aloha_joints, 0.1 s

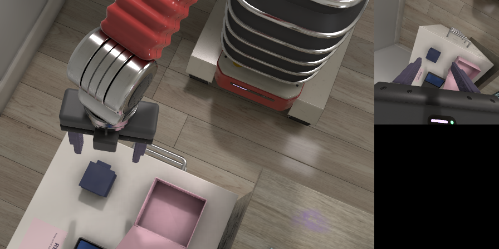R joints 14 46 70 -4 51 -28, 750 -194 162, 21 -11 -97, -27 95 -17, 86. Camera 821 -17 883, -22 -10 -97, -40 92 0
[0.238, 0.801, 1.222, -0.078, 0.889, -0.492, 0.67]

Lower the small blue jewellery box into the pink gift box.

[0.304, 0.875, 1.209, 0.114, 0.742, -0.438, 0.67]
